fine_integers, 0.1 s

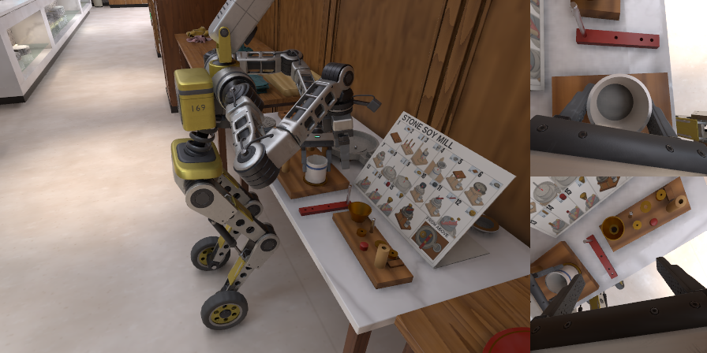R 263 -441 251, 16 -6 -98, -34 -94 0, 110. L 296 -241 80, -12 -49 -87, -97 25 0, 71. Base. Camera -180 -1158 697, 25 80 -54, 95 -30 1
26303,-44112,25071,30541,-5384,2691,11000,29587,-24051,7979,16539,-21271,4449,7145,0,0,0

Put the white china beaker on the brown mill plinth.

26289,-44117,25076,30541,-5384,2694,11000,29587,-24051,7379,16540,-21268,4449,6137,-26,-2,4
